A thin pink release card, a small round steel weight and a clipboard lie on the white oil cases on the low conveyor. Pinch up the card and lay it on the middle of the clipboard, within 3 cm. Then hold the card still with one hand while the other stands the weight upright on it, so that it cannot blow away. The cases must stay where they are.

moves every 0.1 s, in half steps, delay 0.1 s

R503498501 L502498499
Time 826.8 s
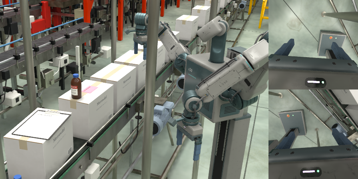C523 R514660748500600500458500591110e551638824 L557695548500600500458500591110e628584553

E490498
E464494
L503498501 E432489
E406485
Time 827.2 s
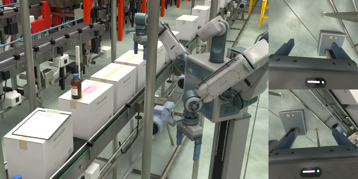C523 R514660748500600500458500591110e551638824 L557695548500600500458500591110e628584553

E399484
E413486
E445491
hold
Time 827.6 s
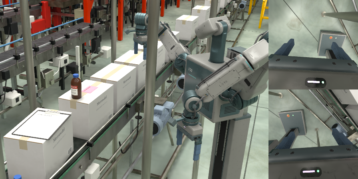C523 R514660748500600500458500591110e551638824 L557695548500600500458500591110e628584554

hold
hold
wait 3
E501500
E512501
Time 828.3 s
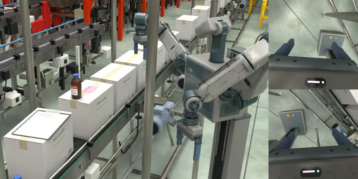C523 R514660748500600500458500591110e551638824 L557695548500600500458500591110e628584554

E531501
E557501
E583502
E609502
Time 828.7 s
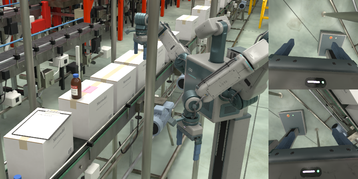C523 R514660748500600500458500591110e551638824 L557695548500600500458500591110e628584554

E631503
E650503
E665504
E675504
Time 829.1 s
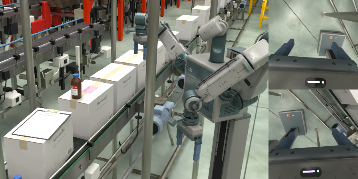C523 R514660748500600500458500591110e551638824 L557695548500600500458500591110e628584554

E680504
E680504
E675504
E666503
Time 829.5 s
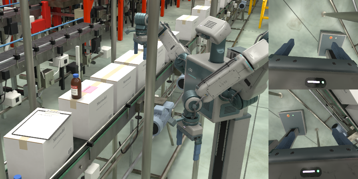C523 R514660748500600500458500591110e551638824 L557695548500600500458500591110e628584554

E651503
E632503
E610503
E584502
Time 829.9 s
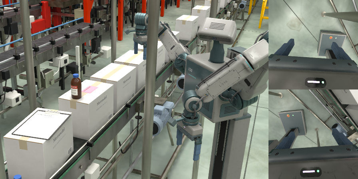C523 R514660748500600500458500591110e551638824 L557695548500600500458500591110e628584554

E556501
hold
hold
hold
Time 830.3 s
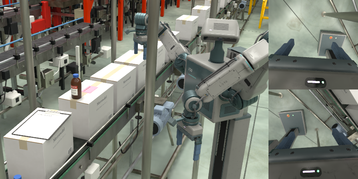C523 R514660748500600500458500591110e551638824 L557695548500600500458500591110e628584554

hold
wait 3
E495500
E478502
E450504
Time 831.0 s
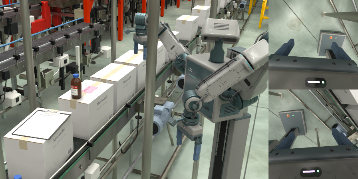C523 R514660748500600500458500591110e551638824 L557695548500600500458500591110e628584554

E418506
E387508
E363509
E347510
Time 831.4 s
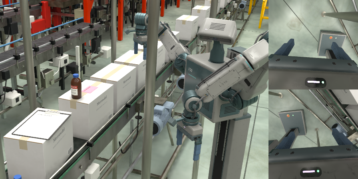C523 R514660748500600500458500591110e551638824 L557695548500600500458500591110e628584554

E340511
E342511
E355510
E376508
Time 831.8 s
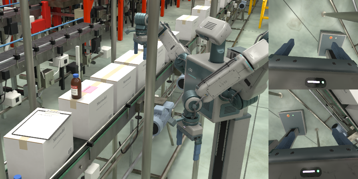C523 R514660748500600500458500591110e551638824 L557695548500600500458500591110e628584553

E405506
E439504
hold
hold
